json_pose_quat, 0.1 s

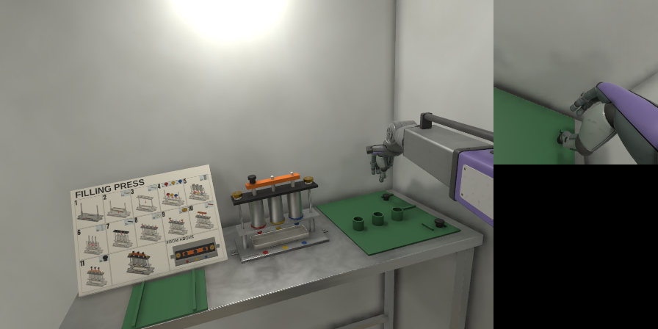R 852 -215 978, 15 -3 -99, 96 -25 15, 39, tips 15 21 122, 24 74 123, 7 74 123, -9 32 78, -18 32 70. Base. Camera 8 356 1366, 95 -12 -29, -16 -98 -14
{"arm": {"position": [0.852, -0.215, 0.978], "rotation": [0.058, 0.788, 0.611, 0.050], "gripper": 0.039, "thumb": [0.015, 0.021, 0.122], "index": [0.024, 0.074, 0.123], "middle": [0.007, 0.074, 0.123], "ring": [-0.009, 0.032, 0.078], "little": [-0.018, 0.032, 0.070]}, "base": [0.000, 0.000, 0.000]}

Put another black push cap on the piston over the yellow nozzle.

{"arm": {"position": [0.859, -0.249, 0.940], "rotation": [0.068, 0.789, 0.608, 0.052], "gripper": 0.038, "thumb": [0.015, 0.020, 0.121], "ring": [-0.009, 0.031, 0.077]}}
